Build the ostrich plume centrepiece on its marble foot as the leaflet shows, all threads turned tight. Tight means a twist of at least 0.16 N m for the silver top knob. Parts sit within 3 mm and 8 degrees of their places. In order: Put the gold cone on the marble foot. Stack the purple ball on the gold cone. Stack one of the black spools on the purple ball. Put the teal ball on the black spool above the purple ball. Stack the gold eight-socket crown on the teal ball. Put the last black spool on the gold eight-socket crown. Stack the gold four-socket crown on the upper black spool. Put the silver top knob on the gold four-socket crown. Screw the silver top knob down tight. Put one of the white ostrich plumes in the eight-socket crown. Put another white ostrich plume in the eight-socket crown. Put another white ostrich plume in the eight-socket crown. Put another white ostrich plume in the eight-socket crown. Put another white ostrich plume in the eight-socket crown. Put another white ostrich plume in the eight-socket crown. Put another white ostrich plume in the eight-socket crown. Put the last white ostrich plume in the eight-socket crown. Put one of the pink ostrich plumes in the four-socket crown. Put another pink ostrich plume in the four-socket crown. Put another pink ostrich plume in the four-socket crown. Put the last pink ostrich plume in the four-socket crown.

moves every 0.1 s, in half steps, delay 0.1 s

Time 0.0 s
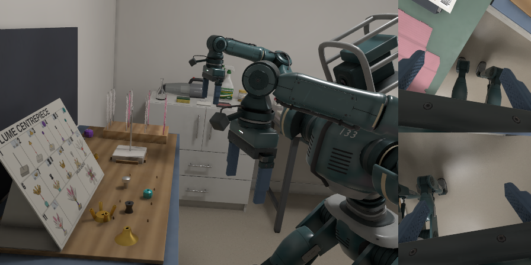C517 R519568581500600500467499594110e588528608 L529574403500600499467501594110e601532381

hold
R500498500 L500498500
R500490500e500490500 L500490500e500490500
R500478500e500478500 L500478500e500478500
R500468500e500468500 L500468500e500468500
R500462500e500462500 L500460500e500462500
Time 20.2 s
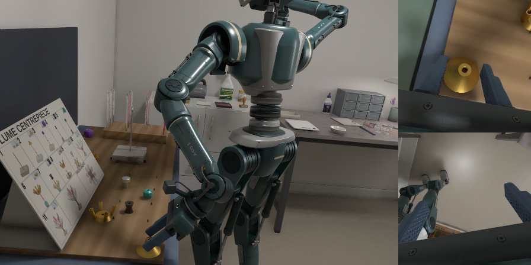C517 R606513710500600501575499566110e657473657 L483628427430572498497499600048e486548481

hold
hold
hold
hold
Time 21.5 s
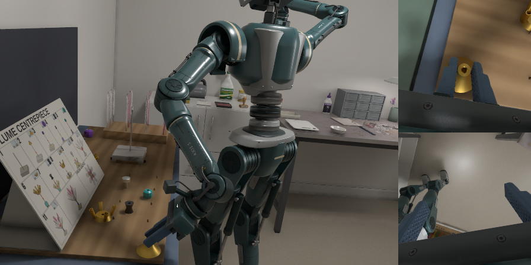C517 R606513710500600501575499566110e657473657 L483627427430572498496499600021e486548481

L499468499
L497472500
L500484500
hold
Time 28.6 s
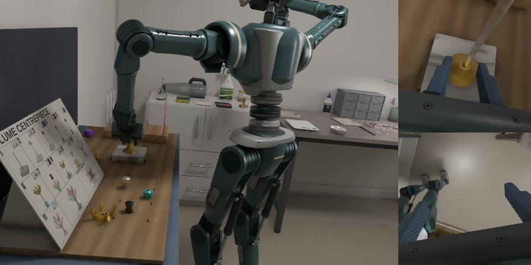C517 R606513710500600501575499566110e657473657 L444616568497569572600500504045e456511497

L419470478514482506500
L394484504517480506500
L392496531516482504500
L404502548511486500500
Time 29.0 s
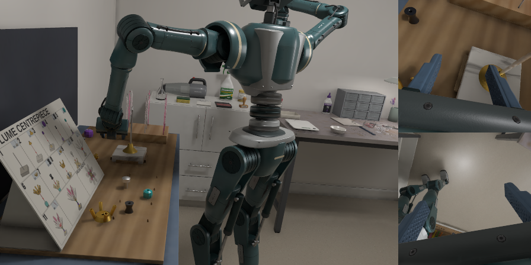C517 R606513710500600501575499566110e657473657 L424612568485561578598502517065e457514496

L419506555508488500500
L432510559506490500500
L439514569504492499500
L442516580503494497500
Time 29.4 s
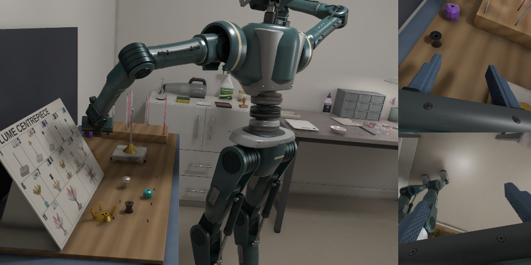C517 R606513710500600501575499566110e657473657 L408614581480557580597500524065e458533497

L444520589501494499500e484574561
L446522596500494500500e478568578
L450526595e476554589
L454526587497496500500e478546592
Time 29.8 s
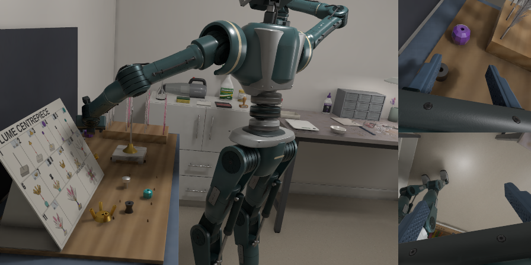C517 R606513710500600501575499566110e657473657 L396619602478556580596499527065e454548513

L466526571e487534578
L480522545
L490516521
hold
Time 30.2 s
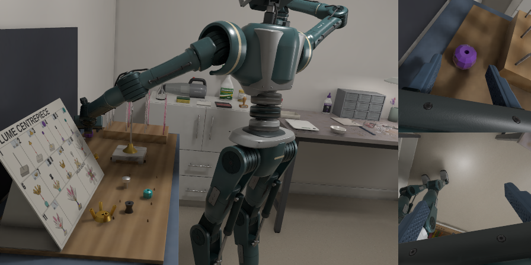C517 R606513710500600501575499566110e657473656 L391624613477557579596499528065e452553525

hold
hold
hold
L496514518
L493528535
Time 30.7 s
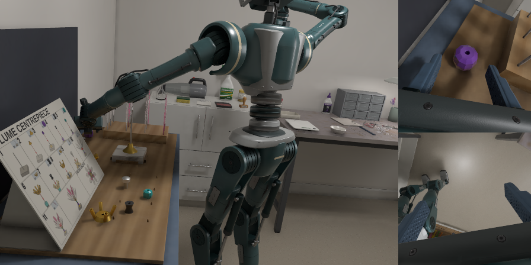C517 R606513710500600501575499566110e657473657 L391625613477557579596500528065e452555529

L493530541
L490522532
L496514518
L497504506
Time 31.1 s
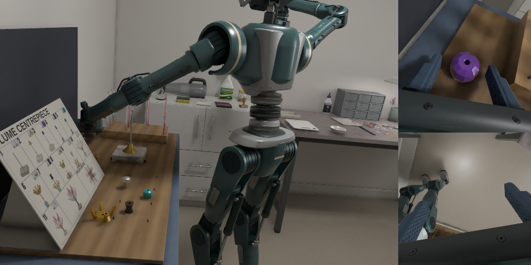C517 R606513710500600501575499566110e657473656 L389630621477557579596499528065e453559540

hold
L500500500500500500460
L500500500500500500460
L500500500500500500460
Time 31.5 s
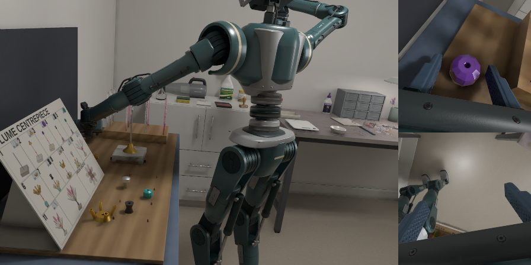C517 R606513710500600501575499566110e657473656 L389630622477557579596500528055e453559540

L501500499500500500460
L501500499500500500460
L500500500500500500490
L500500500500500500490
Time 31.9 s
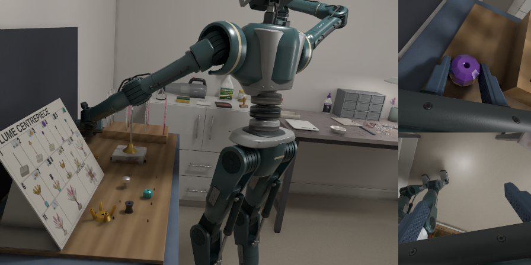C517 R606513710500600501575499566110e657473657 L389630621477557579596500528040e453559540

L500500500500500500490
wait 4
L501488499
L501470496
L504448490500504500500
L511432480500508500500
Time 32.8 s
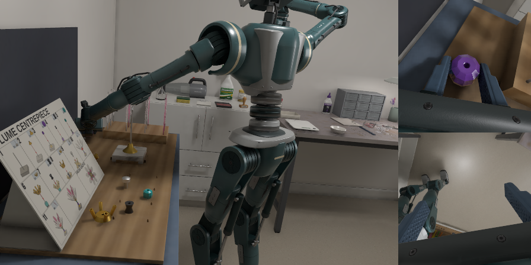C517 R606513710500600501575499566110e657473657 L389627621477557579596500528040e452557536

L526422461500510500500
L541418442501512499500
L551420435501514499500
L557420435500514500500
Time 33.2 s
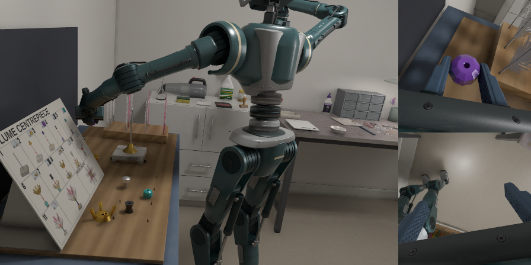C517 R606513710500600501575499566110e657473657 L395612613482557580598500522040e450544519

L563424438500512500500
L565426438501510499500
L568428438501510499500
L571430438500510500500
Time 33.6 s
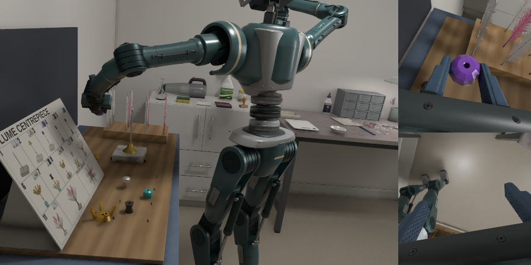C517 R606513710500600501575499566110e657473657 L410593597489557581599499513040e456522497

L574436441500510500500
L579440441501510499500
L584446442501510499500
L585454444501510501500
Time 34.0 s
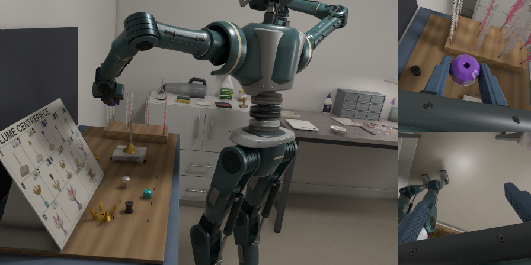C517 R606513710500600501575499566110e657473657 L426579583495558582600499507040e467501488

L582468452501508501500
L574484464
L551500478
L526512489
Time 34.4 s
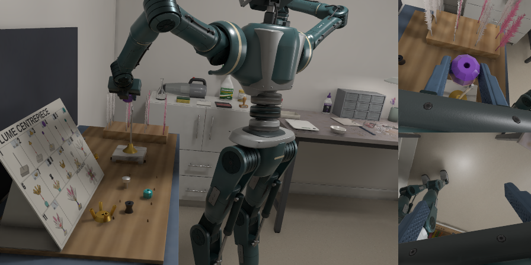C517 R606513710500600501575499566110e657473657 L442574574498557582600500503040e477493482

L510512496
hold
hold
hold
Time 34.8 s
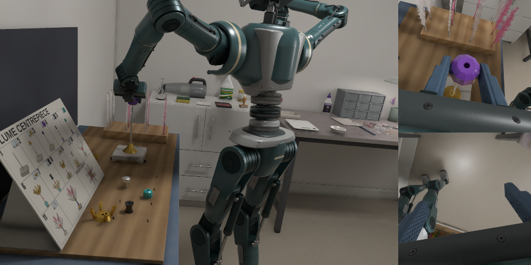C517 R606513710500600501575499566110e657473657 L445575573498557582600500502040e478493481

L500502500
L500508500
L500514500
L499522501
L497540500
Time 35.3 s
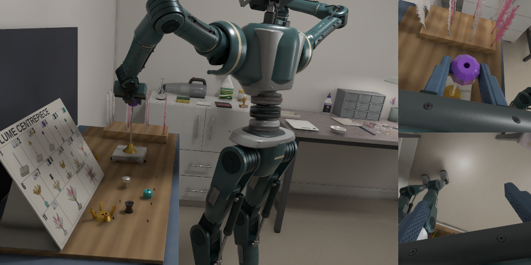C517 R606513710500600501575499566110e657473656 L445577573498557582600500502040e477496481

L500562497
L500570497
L501572499
L501572496
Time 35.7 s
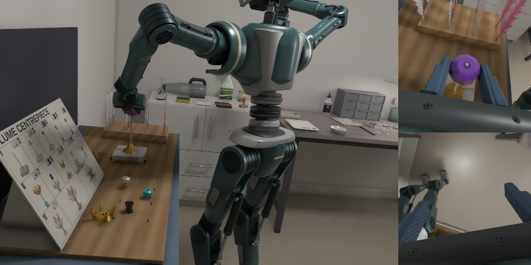C517 R606513710500600501575499566110e657473657 L445588573498557582600499502040e473503482

L500570497
L500570497
L500568497
L501562496499500499500
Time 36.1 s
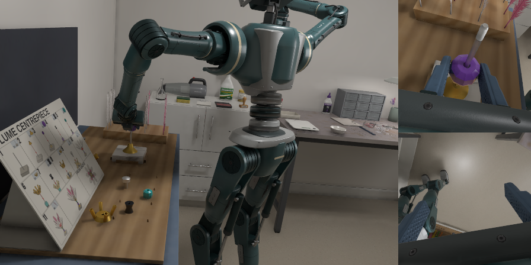C517 R606513710500600501575499566110e657473657 L445606573499557582600500502040e465515487

L501552496
L500536497497500500500
L500520497
hold
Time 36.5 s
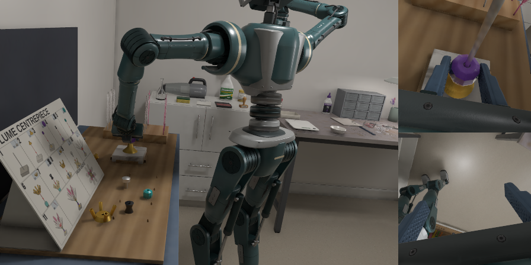C517 R606513710500600501575499566110e657473657 L445615573499557582600499502040e460519492

hold
hold
L500502497500500500514
hold
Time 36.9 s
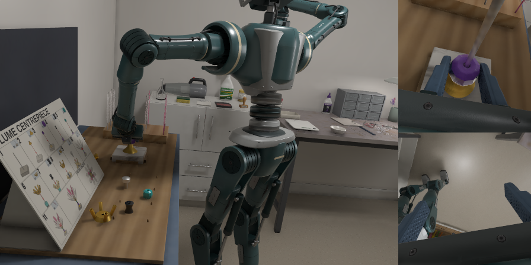C517 R606513710500600501575499566110e657473657 L445616573499557582600499502041e460519492

L500498500
hold
hold
hold
L501492487
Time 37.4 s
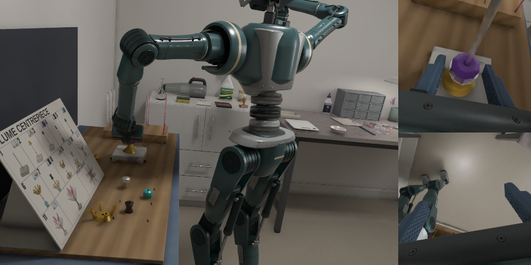C517 R606513710500600501575499566110e657473657 L445616573499557582600499502054e460519492

L502484470499500501496
L503476452489500506500
L506474438474500514500
L509480418459500524500
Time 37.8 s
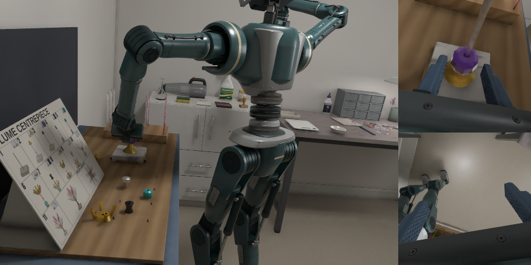C517 R606513710500600501575499566110e657473657 L446613567498560580600501502050e465515487

L516488402446502528500
L520494393440504528500
L523500390438506528500
L527504388436508524500
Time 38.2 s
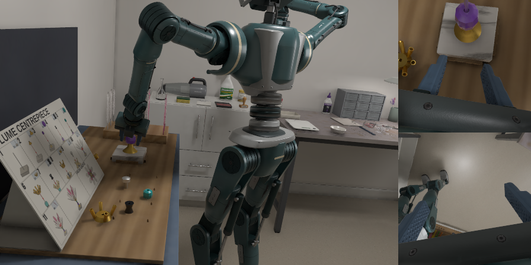C517 R606513710500600501575499566110e657473656 L449609543482586548597523495050e475495483

L532508384435508519500
L533512380435508517500e490480516
L533514380435508514500
L535518379433508510500
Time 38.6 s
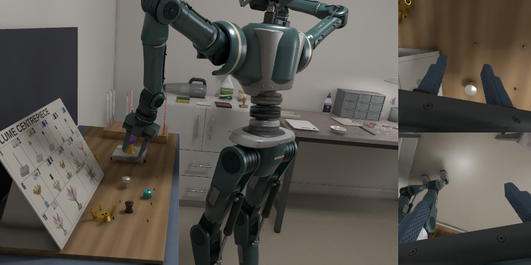C517 R606513710500600501575499566110e657473657 L456611518470595505592530475050e473489487

L535520379431508507500
L533524380431508504500
L532526381434506501500
L526530390436504498500
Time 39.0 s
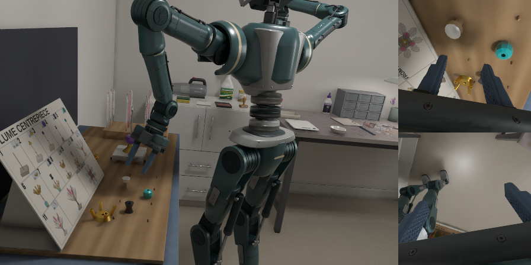C517 R606513710500600501575499566110e657473657 L463615492464585461588517456050e464502490

L519532405443502497500
L509528438465500498500
L502524467486498500500
L500514486
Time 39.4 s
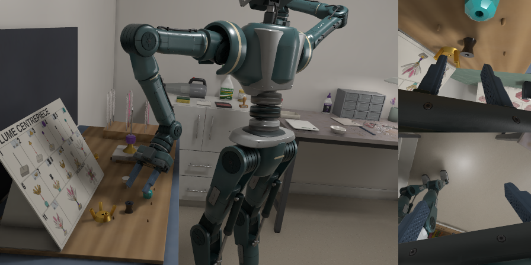C517 R606513710500600501575499566110e657473657 L466621476464568437587501452050e461515491

L499506496
hold
hold
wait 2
L493516484
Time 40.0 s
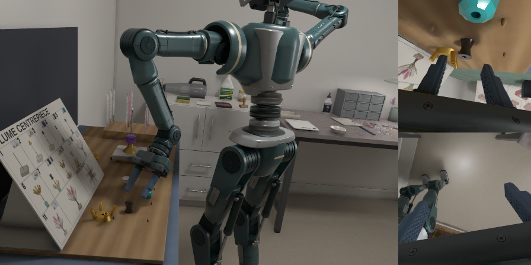C517 R606513710500600501575499566110e657473657 L466623474464567435588501452050e460517492

L485532470
L482534467
L485526473
L493514484
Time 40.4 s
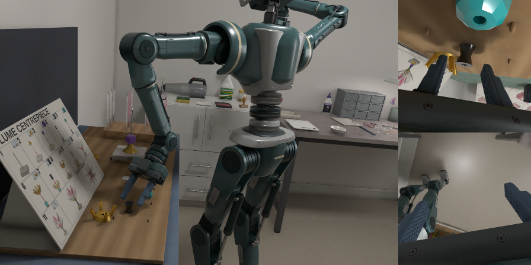C517 R606513710500600501575499566110e657473657 L463629468464567435588501452050e460521492

L499504496
hold
L500500500499500499460
L500500500499500499460
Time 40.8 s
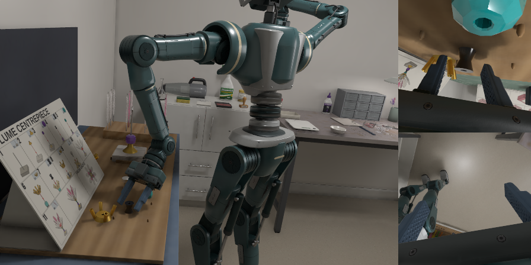C517 R606513710500600501575499566110e657473657 L463630467465567435588500452050e460521492

L499500501500500500460
L500500500500500500460
L500500500
hold
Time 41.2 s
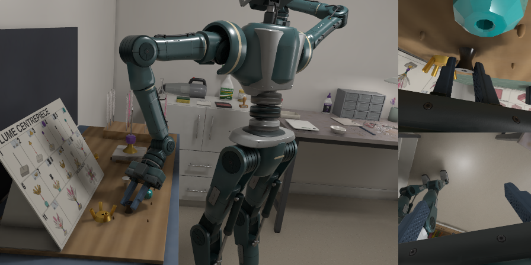C517 R606513710500600501575499566110e657473657 L463630467465567435588500452023e460521492

hold
hold
L501488499
L500474500500504497500
L494460514506518483500
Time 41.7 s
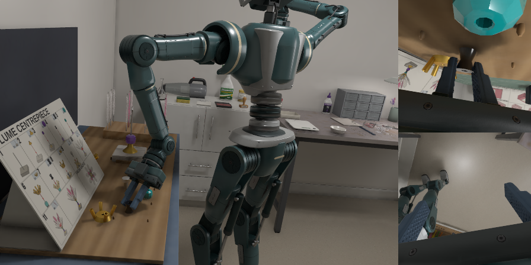C517 R606513710500600501575499566110e657473657 L463629467465567435588500452022e460520492

L487452532513534470500
L481448552514546466500
L476448566514552466500e530404496
L473450575516556468500
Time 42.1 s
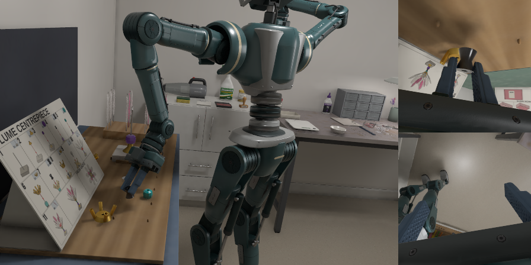C517 R606513710500600501575499566110e657473657 L460618475465580451570487430022e465498490

L474450579517558469500
L474450582516558473500
L474452585516558476500
L476454586517560480500
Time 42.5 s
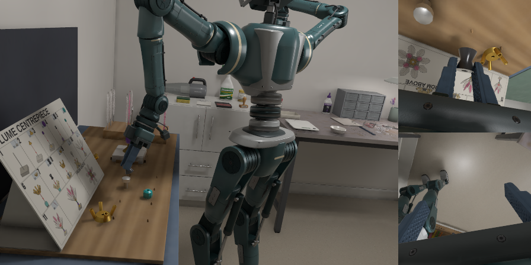C517 R606513710500600501575499566110e657473656 L455608491467590473536485408022e469484494

L477454588518562485500
L480454588520562489500
L481454589520562492500
L483456588521562496500
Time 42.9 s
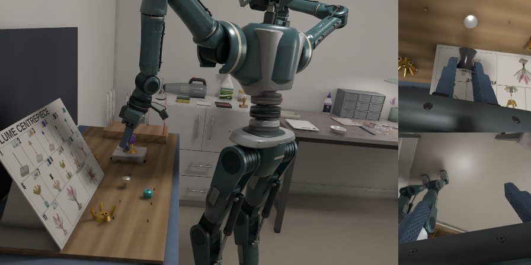C517 R606513710500600501575499566110e657473656 L450597510472596499489496401022e473470501

L483456588521562499500
L485458588523560503500
L488458588524560507500
L490460586525560511500
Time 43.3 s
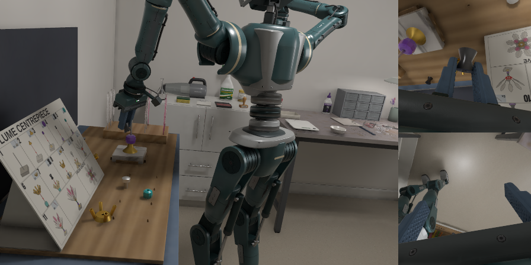C517 R606513710500600501575499566110e657473656 L446587531480594529441512420022e482466497

L491462585527560513500
L494464585527558516500
L495466583528554520500e504554456
L497468582528552523500e496564459
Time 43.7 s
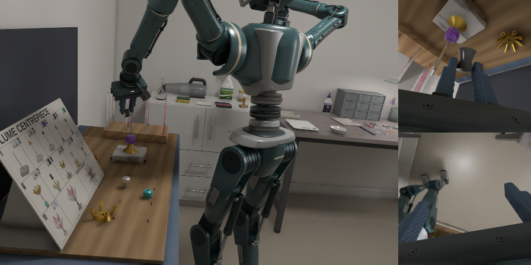C517 R606513710500600501575499566110e657473657 L444578550489583554411515457022e486476486

L500472582530550524500e490572462
L501480581527542524500
L505490574521532518500
L505502554511518511500
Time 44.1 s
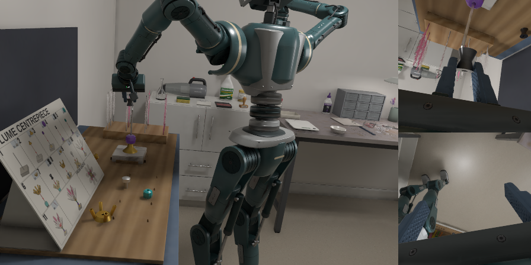C517 R606513710500600501575499566110e657473657 L444573568497569572400504493022e481490481

L503514528
L503512511
hold
hold
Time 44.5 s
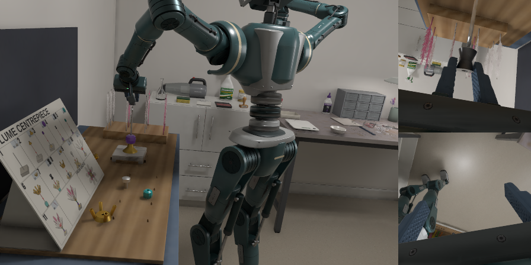C517 R606513710500600501575499566110e657473657 L445575574499567574400500498022e478492482

hold
L500504497
L500508497
L500514500
L500522500
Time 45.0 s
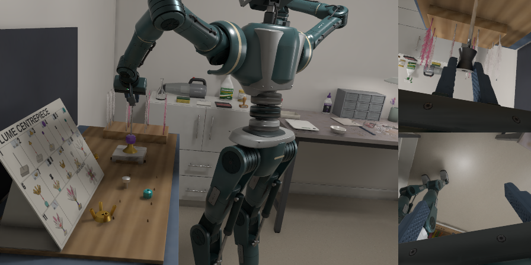C517 R606513710500600501575499566110e657473657 L445575573499567574400500498022e478493482

L500540500
L500556500
L500566500
L499568499500500500500
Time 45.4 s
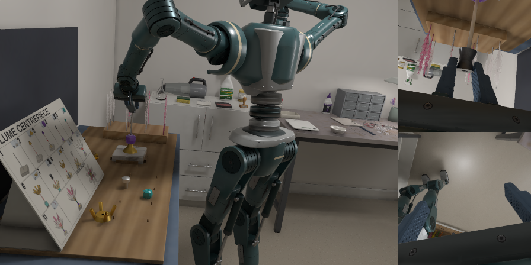C517 R606513710500600501575499566110e657473657 L445584573499567574400501498022e475498482

L500566500
L500564500
L500558500
L501548499
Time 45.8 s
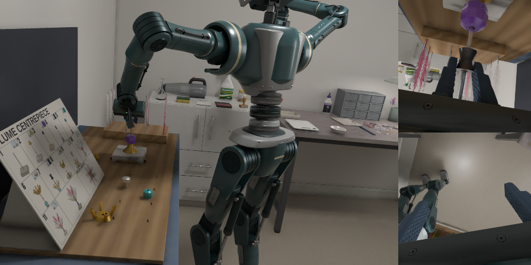C517 R606513710500600501575499566110e657473657 L445600574499567574400501498022e468511484

L501530499
L500516500
hold
hold
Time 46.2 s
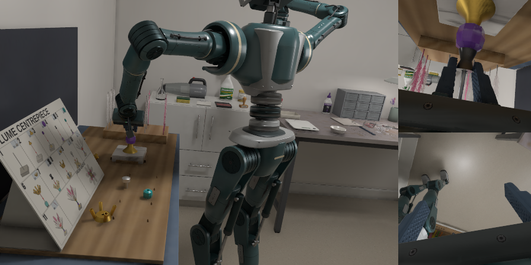C517 R606513710500600501575499566110e657473657 L445605574499567574400500498022e467513485

hold
L501502499500500500514
hold
hold
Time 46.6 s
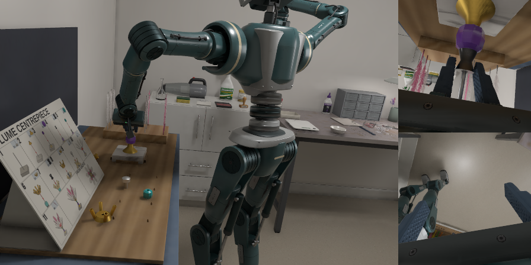C517 R606513710500600501575499566110e657473657 L445606573499567574400500498035e467513485

hold
hold
hold
L500490489
L502480473500500500518
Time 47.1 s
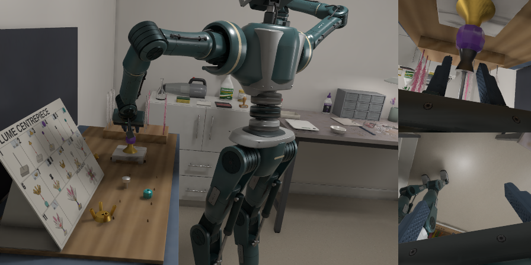C517 R606513710500600501575499566110e657473657 L445605573499567574400500498036e468513485

L506468452
L510460434
L524472414
L539490400499500499500
